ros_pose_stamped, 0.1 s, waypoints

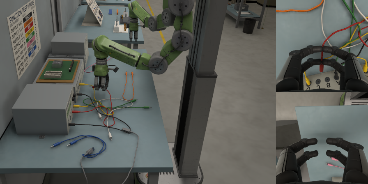R 250 -545 94, 0 0 -100, -1 100 0, 20, tips 18 -18 131, 18 18 130, -18 18 130, -18 -18 130. L 444 122 47, -1 9 -100, 22 97 9, 0, tips 18 7 131, 18 -6 132, -18 -8 128, -18 7 128. Base. Camera 354 1445 781, -7 -87 -49, -100 5 5
right_pose: {position: {x: 0.2501, y: -0.5448, z: 0.0939}, orientation: {x: 0.004, y: -1.000, z: 0.000, w: 0.002}}
right_gripper: {position: 0.0199}
right_thumb: {thumb_x: 0.0184, thumb_y: -0.0180, thumb_z: 0.1307}
right_index: {index_x: 0.0184, index_y: 0.0179, index_z: 0.1302}
right_middle: {middle_x: -0.0184, middle_y: 0.0179, middle_z: 0.1302}
right_ring: {ring_x: -0.0184, ring_y: -0.0179, ring_z: 0.1303}
left_pose: {position: {x: 0.4438, y: 0.1219, z: 0.0473}, orientation: {x: -0.109, y: -0.993, z: -0.044, w: 0.008}}
left_gripper: {position: 0.0000}
left_thumb: {thumb_x: 0.0185, thumb_y: 0.0068, thumb_z: 0.1312}
left_index: {index_x: 0.0184, index_y: -0.0056, index_z: 0.1318}
left_middle: {middle_x: -0.0184, middle_y: -0.0078, middle_z: 0.1284}
left_ring: {ring_x: -0.0184, ring_y: 0.0073, ring_z: 0.1283}
base: {forward: 0.0000, left: 0.0000, turn_left: 0.000}

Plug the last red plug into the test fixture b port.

right_pose: {position: {x: 0.2502, y: -0.5447, z: 0.0938}, orientation: {x: 0.000, y: -1.000, z: 0.000, w: 0.001}}
right_gripper: {position: 0.0205}
right_thumb: {thumb_x: 0.0184, thumb_y: -0.0179, thumb_z: 0.1307}
right_index: {index_x: 0.0184, index_y: 0.0181, index_z: 0.1298}
right_middle: {middle_x: -0.0184, middle_y: 0.0181, middle_z: 0.1298}
right_ring: {ring_x: -0.0184, ring_y: -0.0182, ring_z: 0.1298}
left_pose: {position: {x: 0.4723, y: 0.1193, z: 0.0407}, orientation: {x: -0.004, y: -0.999, z: -0.049, w: 0.012}}
left_thumb: {thumb_x: 0.0184, thumb_y: -0.0143, thumb_z: 0.1124}
left_index: {index_x: 0.0184, index_y: 0.0255, index_z: 0.1018}
left_middle: {middle_x: -0.0184, middle_y: 0.0194, middle_z: 0.1054}
left_ring: {ring_x: -0.0184, ring_y: -0.0197, ring_z: 0.1054}
base: {forward: 0.0002, left: 0.0000, turn_left: 0.000}
